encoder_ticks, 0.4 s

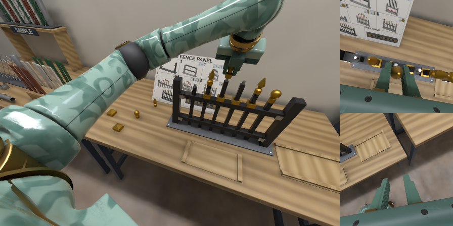R joints 127 95 -73 120 138 -123 -113, 408 -463 394, 50 0 -86, 0 -100 0, 28. L joints 104 20 -67 83 107 -132 -64, 647 128 339, 47 13 -87, 26 -97 0, 21. Torso joints 233. Base. Head 35 44. Camera 180 47 550, 59 42 -69, 58 -82 0
3489,3134,1215,3410,3622,651,765,28,3230,2275,1286,2991,3264,544,1324,21,233,0,0,2048,2450,2546

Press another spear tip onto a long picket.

3489,3134,1215,3409,3622,652,765,28,3209,2268,1303,2962,3214,572,1277,0,233,0,0,2048,2449,2546
